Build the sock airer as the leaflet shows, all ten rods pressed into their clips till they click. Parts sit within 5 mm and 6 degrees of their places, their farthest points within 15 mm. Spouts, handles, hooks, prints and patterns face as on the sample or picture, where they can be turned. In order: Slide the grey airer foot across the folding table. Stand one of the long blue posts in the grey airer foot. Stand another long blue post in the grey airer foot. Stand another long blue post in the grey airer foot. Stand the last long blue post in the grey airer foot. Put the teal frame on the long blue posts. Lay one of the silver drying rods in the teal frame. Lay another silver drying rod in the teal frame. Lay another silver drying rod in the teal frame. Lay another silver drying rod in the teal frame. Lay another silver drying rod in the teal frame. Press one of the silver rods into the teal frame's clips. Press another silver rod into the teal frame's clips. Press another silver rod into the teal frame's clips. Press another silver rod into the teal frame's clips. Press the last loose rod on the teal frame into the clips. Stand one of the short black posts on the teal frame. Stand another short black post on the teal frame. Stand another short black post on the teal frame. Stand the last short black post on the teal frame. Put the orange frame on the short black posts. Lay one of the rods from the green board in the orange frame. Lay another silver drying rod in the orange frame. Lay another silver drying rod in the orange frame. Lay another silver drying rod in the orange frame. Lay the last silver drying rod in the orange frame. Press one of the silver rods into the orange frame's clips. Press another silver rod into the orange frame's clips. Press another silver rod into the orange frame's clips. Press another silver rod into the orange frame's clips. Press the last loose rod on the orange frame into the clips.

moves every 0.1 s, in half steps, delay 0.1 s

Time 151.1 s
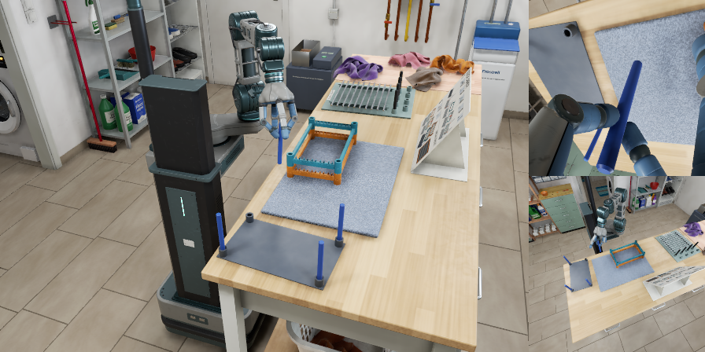C533 R506674568508591459598500518006t500490656i598500656m500515657r403500656e475614661

B463500505
B471500504
B480500502
B490500502
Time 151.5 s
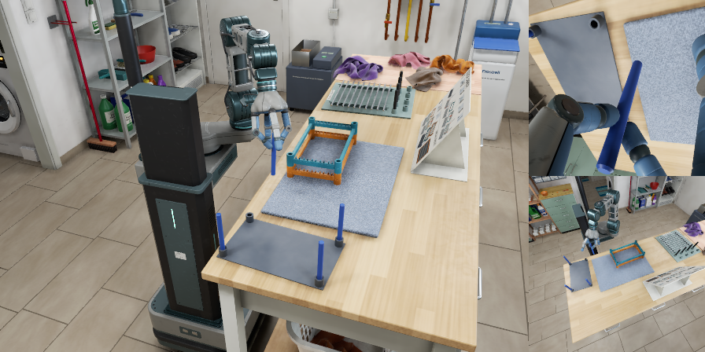C533 R502674555508591459598500519006t500490656i598500656m500515657r403500656e471614649

hold
hold
hold
hold
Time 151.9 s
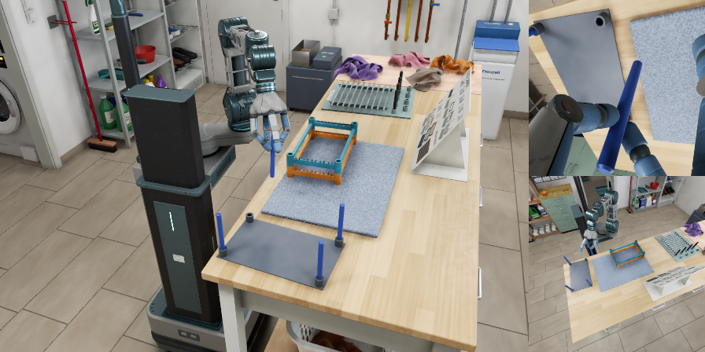C533 R502674554508591459598500520006t500490656i598500656m500515657r403500656e471614648

Rt500529479m500451448
hold
hold
R486512492
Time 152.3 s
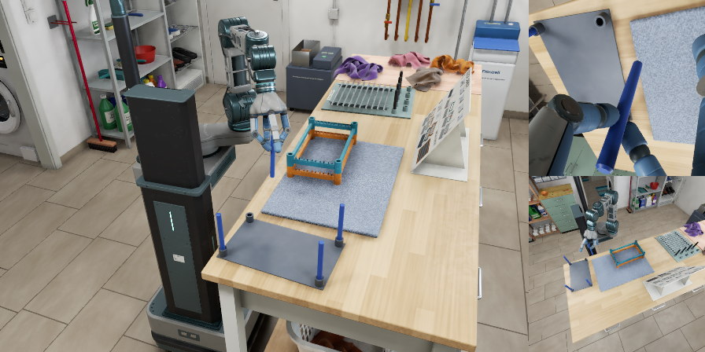C533 R502674554508591459598500519006t500489656i598500656m500514657r403500656e471614648

R471526486
R454540476500502500500
R442550469
R435556468500502500500
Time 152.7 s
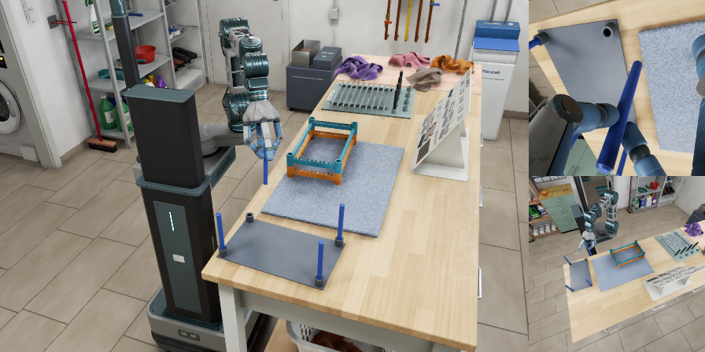C533 R493682549508591459598500519006t500489656i598500656m500514657r403500656e472614646

R437554469
R449544476500502500500
R463532481
R480518491
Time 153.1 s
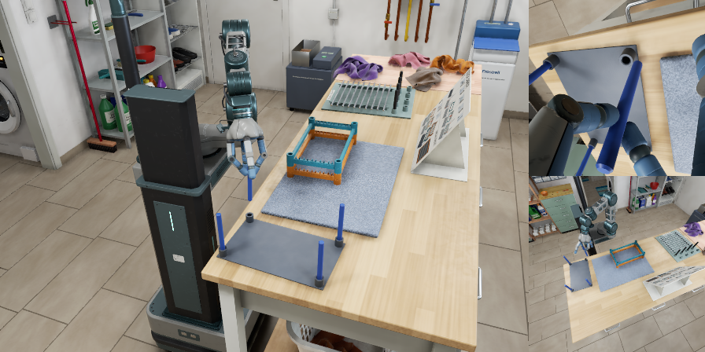C533 R482691544508591459598500518006t500489656i598500656m500514657r403500656e473614641

hold
hold
hold
hold
R501504487501500498500
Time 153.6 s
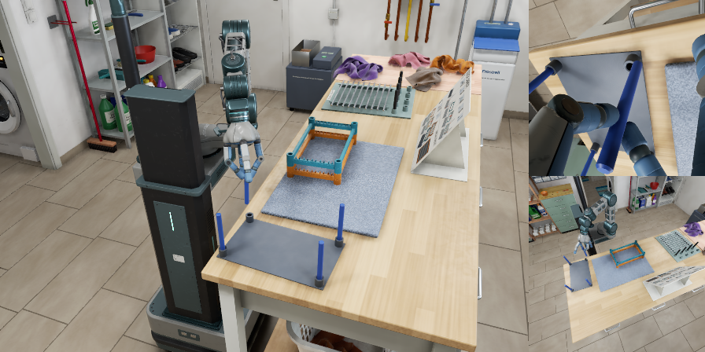C533 R481692544507591459598500518006t500489656i598500656m500514657r403500656e473614641

R502508476502498497500
R503512470504496498500
R506514473504496498500
R505518480
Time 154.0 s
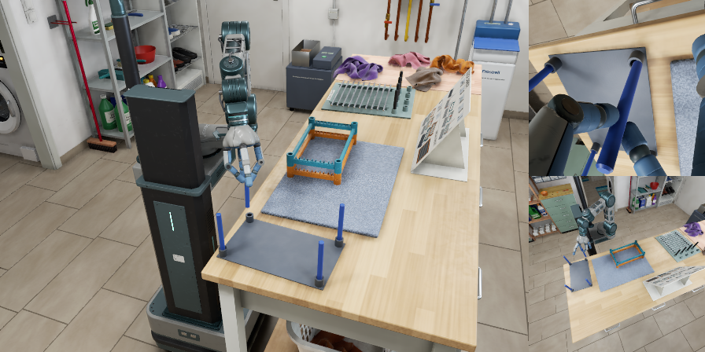C533 R481694539510591461598498519006t500489656i598500656m500514657r403500656e473614633

R502524488501498498500
R500528496
R498530499
R498530499
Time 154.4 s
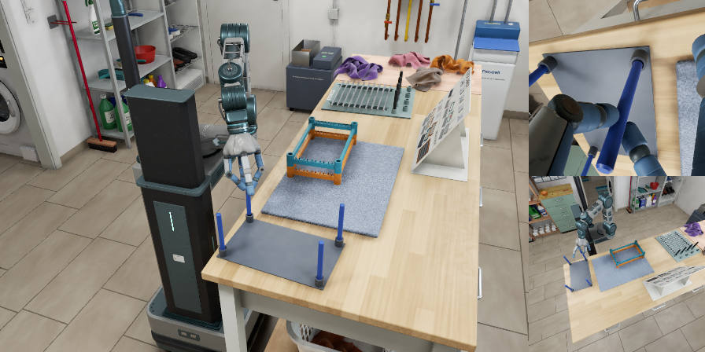C533 R482699537511592461598497520006t500489656i598500656m500514657r403500656e473614629

R499534502
R501538503
R502536504503500499500
R501534505
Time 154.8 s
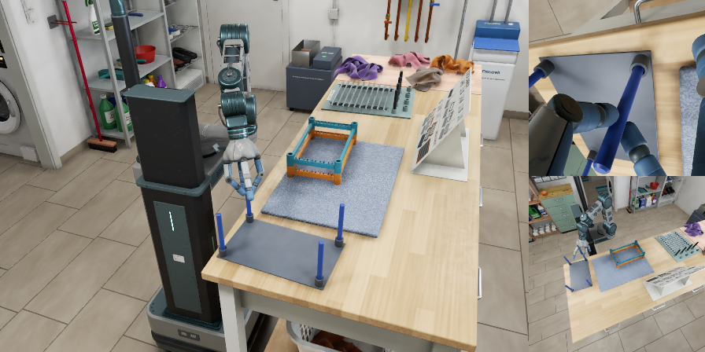C533 R482703536511591460598497520006t500489656i598500656m500514656r403500656e473614628

R501532503
R501526503t500533473m500454456
R501522503
R501510503
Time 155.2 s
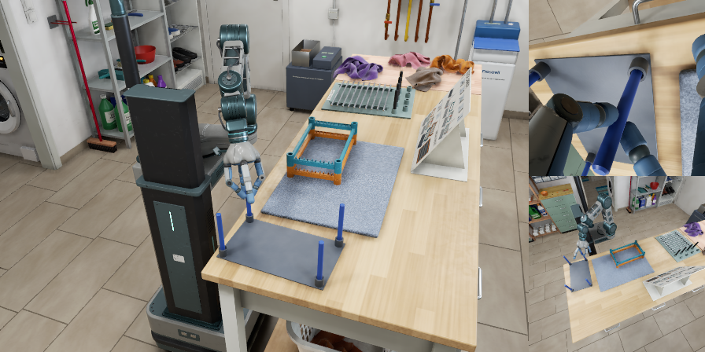C533 R482705536512591460598496521006t500489656i598500656m500514656r403500656e473614627

R501496503
R501496503
hold
hold
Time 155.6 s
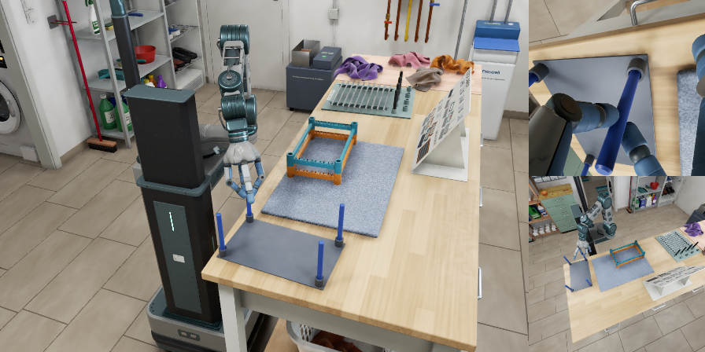C533 R482705537511592462598496520006t500489655i598500656m500514656r403500656e473615627

R500494500t500518489m500472482
R500492500t500501500m500500499
R500490500t500498500m500502500
R500486500t500496499m500504499
R499472502t500488500i508500496m500509500r492500496
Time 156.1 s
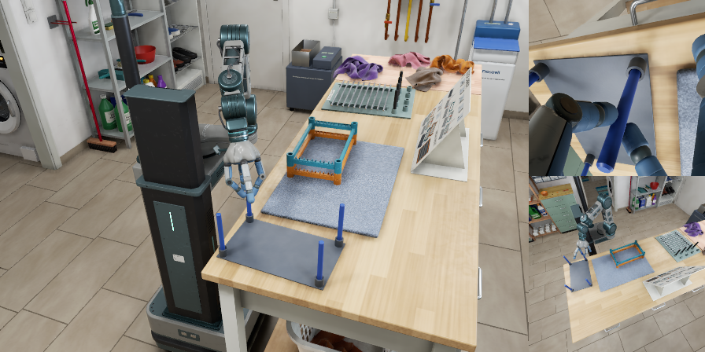C533 R482703537511592461598496520012t500487656i598500656m500517657r403500656e473614628

R499456502t500474501i515500491m500524500r485500492
R500440500t500467502i517500490m500532501r485500491
R502434501t500470501i514500490m500529501r486500490
R507446511503502499500i512500490m500518500r488500491
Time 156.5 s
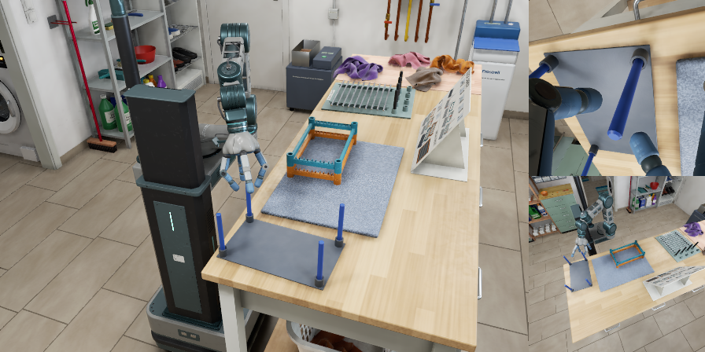C533 R482693537511592461598496520067t500457658i613500647m500543658r389500648e473614632

R517464526506504497500i508500493
R534482549510508494500i506500495
R546494568514510492500r496500497
R555504582516510493500r496500497
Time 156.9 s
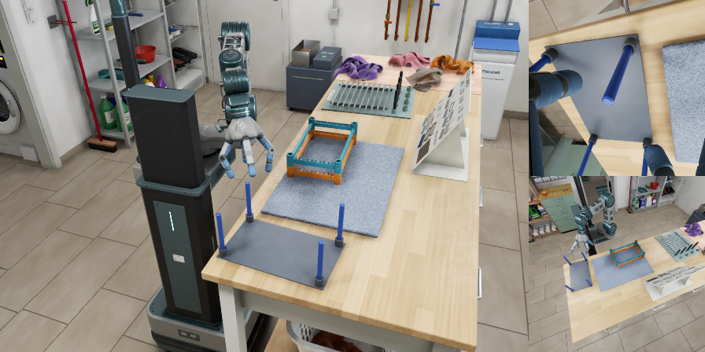C533 R487686544513593466598493516092t500444658i623500639m500555658r380500641e473614639

R558510588516512493500
R560512589517512494500
R560512589519512495500
R560512589518512497500
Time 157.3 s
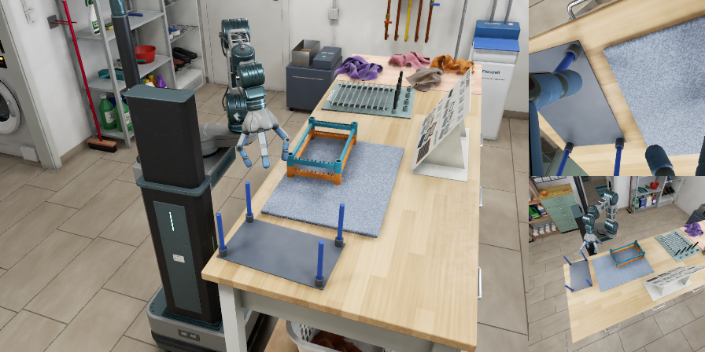C533 R500688563515596475599486506092t500444658i624500638m500555658r376500638e471615648

R560512589517512498500
R560512589516512500500
R561512587516512500500
R560510589515514502500
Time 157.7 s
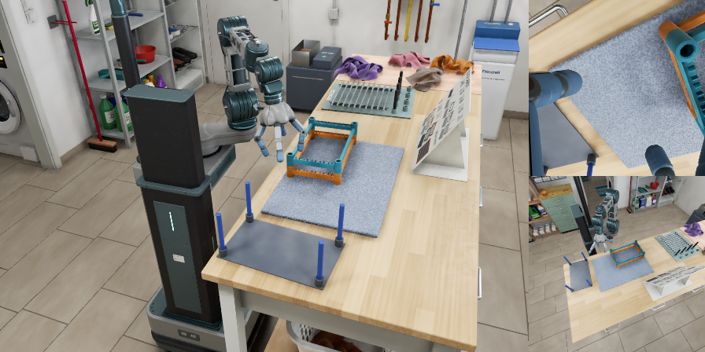C533 R513691581514598485599485494092t500444658i624500638m500555658r376500638e469614653

R561510590514514503500
R561512590513512505500
R561512587512512507500
R561510587510514506500
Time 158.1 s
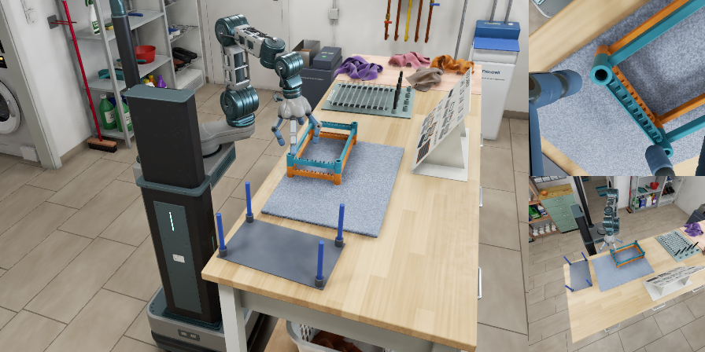C533 R526693600510599493598489483092t500444658i624500638m500555658r376500638e470614654

R560512589509514508500
R559512587507514508500
R555510582507512508500
R545508567506510506500
